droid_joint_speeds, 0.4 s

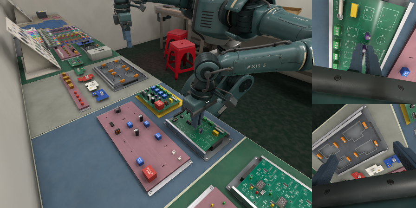R joints 98 14 -83 80 -84 100 -113, 485 -22 205, 0 0 -100, 0 100 0, 110. L joints 76 91 -86 115 86 -80 -45, 343 430 48, 0 -1 -100, 94 34 0, 9. Torso joints 337. Base. Camera 572 768 454, -20 -75 -63, -96 29 -4

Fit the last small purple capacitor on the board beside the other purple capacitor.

[0.00, 0.00, 0.00, 0.00, 0.00, 0.00, 0.00, 0.00, -0.02, -0.01, -0.01, -0.03, 0.02, 0.04, -0.03, 0.96, 0.000, 0.000, 0.000, 0.000]
